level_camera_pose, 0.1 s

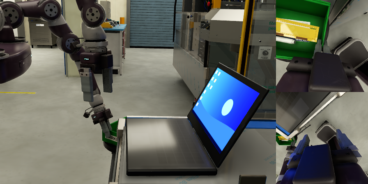R -112 235 798, 4 100 -1, -43 1 -90, 94. L -129 591 1277, 39 88 -27, -57 0 -82, 8. Camera 1206, 1 28 96, 100 -2 0
R472559449504600499457501410094 L468648569539588473443500418008

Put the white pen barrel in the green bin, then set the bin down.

R472559450504600499457501410094 L468649569539588474443501418040
